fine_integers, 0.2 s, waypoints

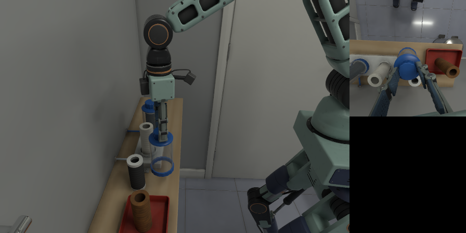R 557 101 223, 1 1 -100, -40 92 1, 44. Base. Camera 434 610 611, 13 -83 -55, -99 -15 0
55650,10089,22275,-6325,30677,124,4429,0,0,0

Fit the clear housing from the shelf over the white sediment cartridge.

55701,8478,27275,-8583,30130,134,3512,-2,0,0
